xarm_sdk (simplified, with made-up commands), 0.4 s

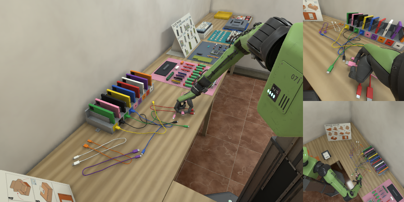R 222 -460 24, 13 42 -90, 96 -28 1, 3, tips 19 34 106, 18 60 108, 7 43 65, -10 41 57. Base. Camera 476 339 789, -7 -77 -63, -99 12 -2
arm.set_servo_cartesian([221.8, -459.6, 23.6, 179.6, -26.2, 73.6])
arm.set_gripper_position(26)
arm.move_thumb(18.6, 33.7, 105.8)
arm.move_index(18.5, 60.0, 107.7)
arm.move_middle(6.6, 43.2, 64.7)
arm.move_ring(-9.9, 41.3, 57.1)
base.move(0.0, 0.0, 0.0)

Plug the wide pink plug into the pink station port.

arm.set_servo_cartesian([221.6, -459.2, 28.3, 179.3, -27.4, 74.7])
arm.set_gripper_position(0)
arm.move_thumb(18.0, 36.2, 104.7)
arm.move_index(18.5, 55.9, 105.7)
arm.move_middle(6.6, 44.2, 63.2)
arm.move_ring(-9.9, 42.8, 56.1)
